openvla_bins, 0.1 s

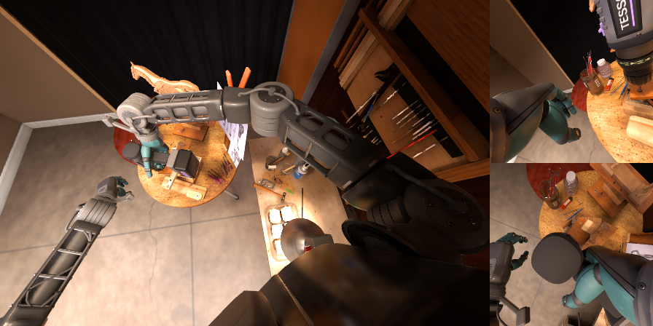R -322 29 577, -10 98 18, 0 -18 98, 46, tips 12 19 125, 22 120 117, 5 40 91, -10 35 95. L -496 107 682, -7 25 97, 61 78 -16, 29, tips 15 -25 124, 23 -69 125, 6 -69 125, -10 -41 66. Base. Camera 837, 0 -36 -93

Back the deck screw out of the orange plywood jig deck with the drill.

128 128 128 128 128 128 75 128 128 128 128 122 130 128 128 128 128 128 128 128 128 128 128 128 128 76 128 128 128 128 128 128 128 128 128 128 128 128 128 128 128
